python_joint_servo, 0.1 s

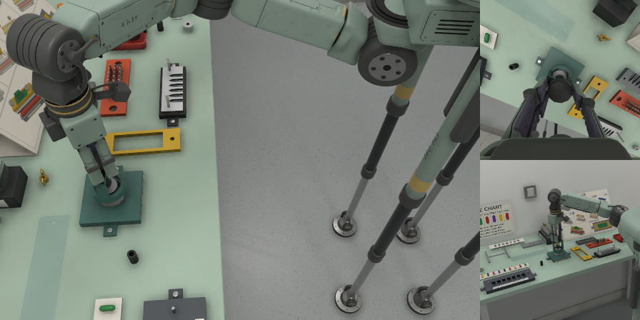R joints 8 107 -78 72 -78 106 -150, 737 285 130, 0 0 -100, 60 -80 1, 43. Torso joints 619. Base. Camera 469 709 759, 4 -58 -82, -100 -7 0
arm.servo_j([0.148, 1.864, -1.362, 1.254, -1.354, 1.855, -2.621])
arm.gripper.move(0.043)
torso.move(0.619)
base.move(0.000, 0.000, 0.000)

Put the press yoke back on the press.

arm.servo_j([0.149, 1.862, -1.362, 1.257, -1.353, 1.853, -2.619])
arm.gripper.move(0.033)
